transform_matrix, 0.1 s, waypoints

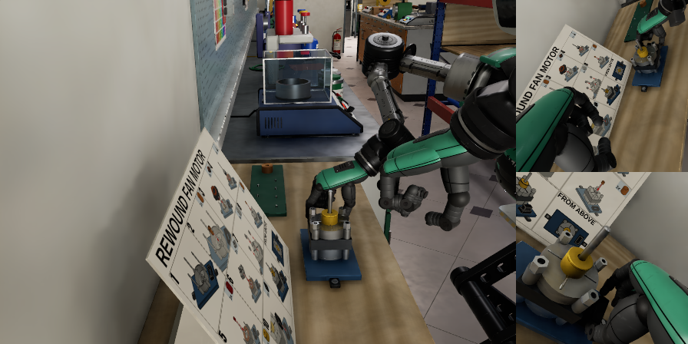R 464 -66 902, 19 0 -98, 98 0 19, 26, tips 15 18 124, 14 75 125, 6 43 72, -10 40 62, -22 40 56. L 402 285 1091, 2 -1 -100, -71 71 -2, 8, tips 18 -30 106, 18 -64 108, 6 -43 74, -10 -40 66, -21 -39 59. Base. Camera 573 762 1363, 3 -92 -39, -100 -2 -3
right matrix: 0.003 0.982 0.188 0.464 1.000 -0.003 -0.003 -0.066 -0.002 0.188 -0.982 0.902; gripper: 0.026; thumb: 0.015 0.018 0.124; index: 0.014 0.075 0.125; middle: 0.006 0.043 0.072; ring: -0.010 0.040 0.062; little: -0.022 0.040 0.056
left matrix: -0.708 -0.706 0.015 0.402 -0.706 0.708 -0.010 0.285 -0.004 -0.018 -1.000 1.091; gripper: 0.008; thumb: 0.018 -0.030 0.106; index: 0.018 -0.064 0.108; middle: 0.006 -0.043 0.074; ring: -0.010 -0.040 0.066; little: -0.021 -0.039 0.059
base: 0.000 0.000 0.000

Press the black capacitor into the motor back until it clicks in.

right matrix: 0.003 0.982 0.188 0.464 1.000 -0.003 -0.003 -0.066 -0.002 0.188 -0.982 0.906; gripper: 0.027; thumb: 0.015 0.017 0.124; middle: 0.006 0.043 0.073; ring: -0.010 0.040 0.064; little: -0.021 0.040 0.058
left matrix: -0.708 -0.706 0.015 0.401 -0.706 0.708 -0.010 0.284 -0.004 -0.017 -1.000 1.090; gripper: 0.009; thumb: 0.018 -0.031 0.106; index: 0.017 -0.064 0.108
base: 0.000 0.000 0.001
